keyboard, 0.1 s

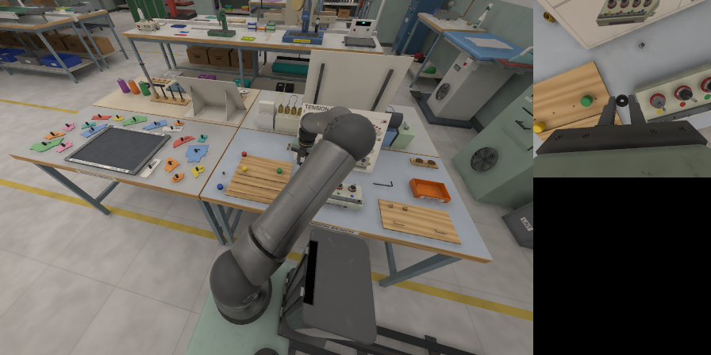R 170 632 623, 0 100 1, 87 0 -49, 22. Base. Camera 735, 0 77 64, 100 0 0

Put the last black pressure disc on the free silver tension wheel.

> d13 r3 s16 x6
